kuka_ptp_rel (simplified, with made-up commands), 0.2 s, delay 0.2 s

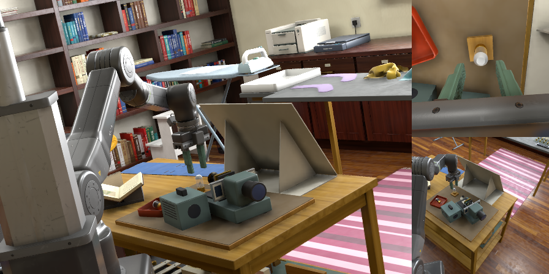R joints 17 66 40 0 74 -56, 718 -264 110, 0 0 -100, 64 -77 0, 43. Torso joints 410. Base. Camera -1244 -298 623, 98 -1 -21, -5 -98 -19

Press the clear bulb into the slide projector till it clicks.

PTP_REL {A1 -0.07, A2 1.08, A3 -0.19, A4 0.00, A5 -0.87, A6 0.08}
